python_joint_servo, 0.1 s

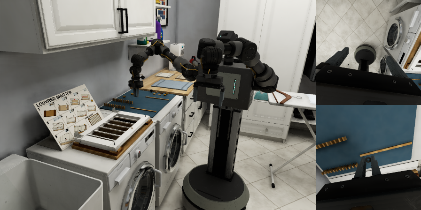R joints 34 122 -53 115 -66 17 89, 205 -657 120, 0 -1 -100, -11 99 -1, 16. L joints 133 -16 -147 46 -73 76 141, 606 59 335, 0 0 -100, 0 -100 0, 110. Torso joints 689. Base. Camera 1542 355 692, -80 -48 -37, -52 86 0
right.servo_j([0.593, 2.129, -0.929, 2.002, -1.145, 0.299, 1.558])
right.gripper.move(0.016)
left.servo_j([2.317, -0.283, -2.572, 0.809, -1.283, 1.321, 2.455])
left.gripper.move(0.110)
torso.move(0.689)
base.move(0.000, 0.000, 0.000)

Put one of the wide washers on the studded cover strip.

right.servo_j([0.462, 2.035, -0.687, 2.074, -1.208, 0.277, 1.640])
right.gripper.move(0.009)
left.servo_j([2.315, -0.281, -2.569, 0.808, -1.284, 1.317, 2.455])
torso.move(0.690)
